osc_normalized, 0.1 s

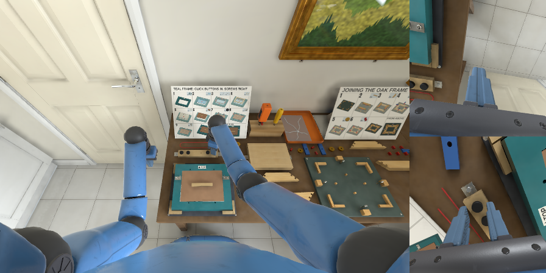R 587 -54 40, 0 0 -100, -94 34 0, 31. L 481 256 97, 0 0 -100, 0 100 0, 0. Base. Head 0 55. Camera 102 0 856, 57 0 -82, 0 -100 0

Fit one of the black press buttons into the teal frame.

[0.001, 0.000, -0.064, 0.000, 0.000, 0.000, 0.34, 0.000, 0.000, 0.000, 0.000, 0.000, 0.000, 1.00, 0.000, 0.000, 0.000, 0.000, 0.000]
